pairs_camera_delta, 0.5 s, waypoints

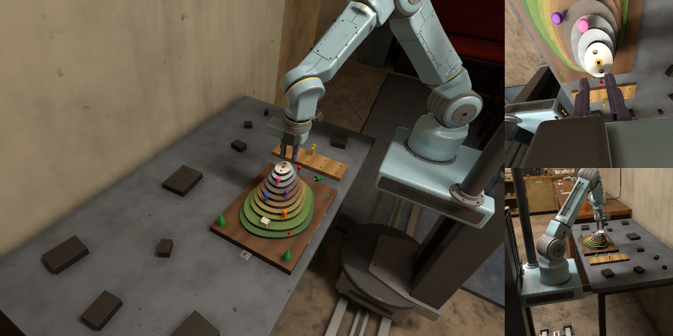R 107 -32 806, -4 78 63, -86 -35 38, 22. Base. Camera 1445, 5 -77 -64

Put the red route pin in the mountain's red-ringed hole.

position x=+53 y=+5 z=+137 rotation rx=+1.4 ry=-10.7 rz=-7.3 | base forward=+0 left=+0 turn_left=+0.0
